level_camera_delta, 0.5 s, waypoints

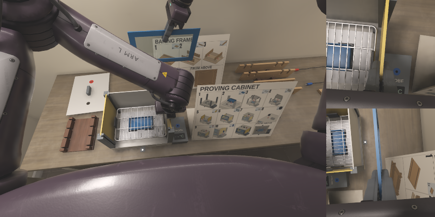R 8 306 487, -36 93 0, -9 -3 100, 4. L 22 525 285, -4 95 32, 99 0 10, 3. Base. Head -6 60. Camera 687, 0 87 49, 100 0 0

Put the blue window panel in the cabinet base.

R500500501500500500496 L500502501500500500516 B500500500
